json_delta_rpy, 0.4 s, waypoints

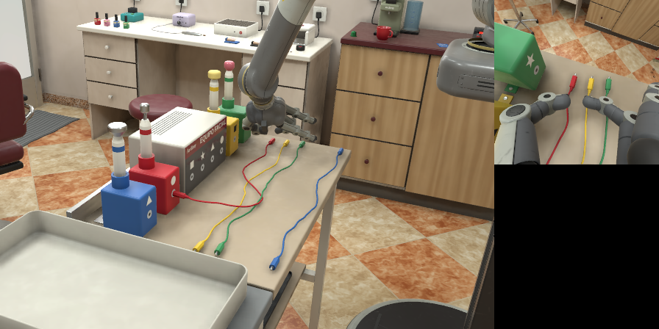R 616 -46 58, 8 -65 -75, -96 -26 13, 19, tips 0 -22 158, 30 123 159, 0 20 160, -30 125 157. Camera 77 1376 651, 36 -83 -42, -91 -42 5

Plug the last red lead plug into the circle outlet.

{"arm": {"position": {"x": 12.0, "y": -35.1, "z": -34.3}, "rotation": {"roll": 0.6, "pitch": 0.1, "yaw": -2.4}, "thumb": {"thumb_x": 0.0, "thumb_y": 0.2, "thumb_z": 0.0}, "index": {"index_x": 0.0, "index_y": 2.7, "index_z": -2.6}, "middle": {"middle_x": 0.0, "middle_y": 0.5, "middle_z": -0.1}, "ring": {"ring_x": 0.0, "ring_y": -0.4, "ring_z": 0.4}}}
